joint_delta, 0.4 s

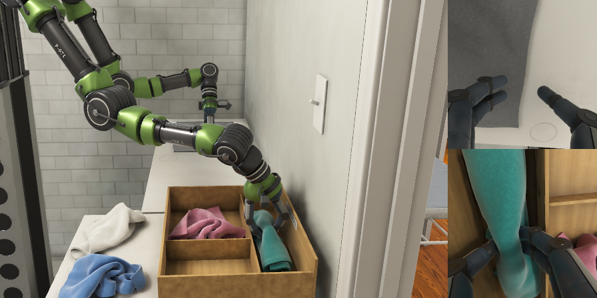R joints 29 33 56 23 -55 143, 658 -502 53, 0 0 -100, -100 0 0, 12, tips 0 -30 145, 12 -1 146, -12 0 147. L joints 10 16 85 41 -105 89, 561 237 72, 0 0 -100, 0 -100 0, 38, tips 0 29 145, 12 -27 146, -12 -27 146. Torso joints 695. Base. Camera 494 -1484 602, 7 94 -32, 100 -7 1

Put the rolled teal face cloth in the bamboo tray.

R501498514498490504515t500507501i500525500m500521500 L500499501500500500499t500500500i500500500m500500500 B500500500
